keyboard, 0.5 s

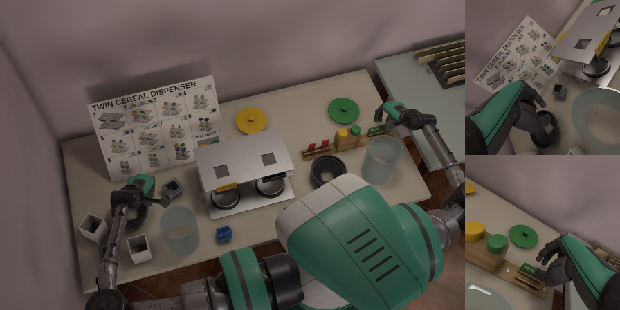R 487 1626 1074, -20 98 9, -27 -14 95, 13, tips 15 33 124, 23 61 126, 6 61 126, -10 40 66, -22 39 60. L -285 1518 736, 0 100 -1, -15 -1 -99, 7, tips 15 -31 124, 16 -63 126, 7 -43 74, -10 -40 66, -22 -39 60. Base. Camera 2464, -2 86 50, 100 2 0

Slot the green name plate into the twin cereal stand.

R> a1 f27 w2 j1
